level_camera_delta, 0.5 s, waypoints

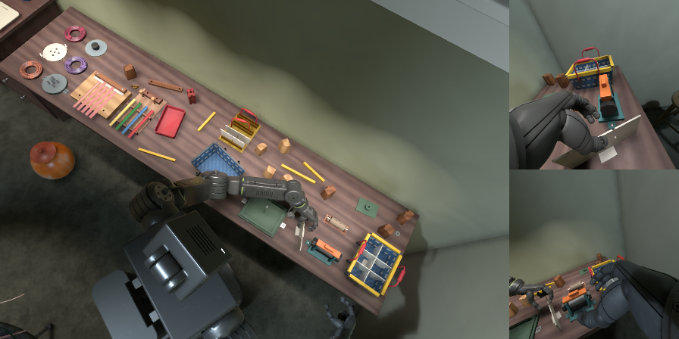R 376 1103 -44, -27 57 77, 95 0 33, 46, tips 13 10 105, 20 68 106, 5 69 105, -8 34 56, -18 33 50. L 330 1265 240, -8 90 -42, -98 0 20, 29, tips 13 -19 104, 20 -60 105, 5 -61 105, -8 -34 56, -18 -33 50. Base. Camera 1370, 9 93 36, 100 -10 0

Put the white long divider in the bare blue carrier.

R500500500500500500499t500500500i500500500m500500500r500500500l501500501 L502538501501499501489t500495500i500504500m500506500r500500500l500500500 B500500500
